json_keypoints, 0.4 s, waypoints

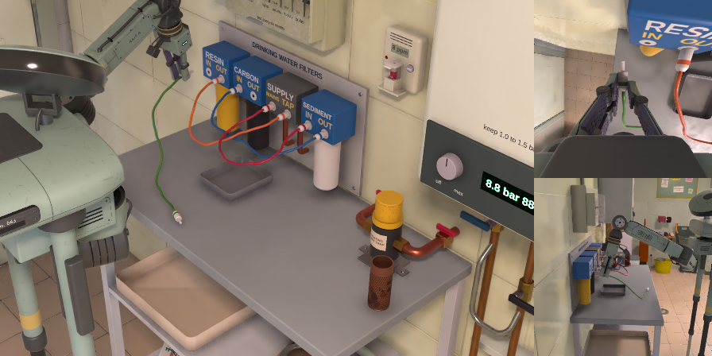R 725 428 213, 27 15 -95, 20 -98 -9, 15. Base. Camera -373 -1306 1190, 53 66 -54, 78 -62 0
{"arm": {"points": [692.8, 410.1, 327.6, 721.3, 444.6, 215.0, 728.2, 410.9, 211.7]}, "base": [0.0, 0.0, 0.000]}

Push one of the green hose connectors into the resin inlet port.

{"arm": {"points": [701.6, 395.0, 327.6, 733.6, 414.6, 213.2, 734.5, 394.7, 211.8]}, "base": [0.2, 0.1, 0.000]}
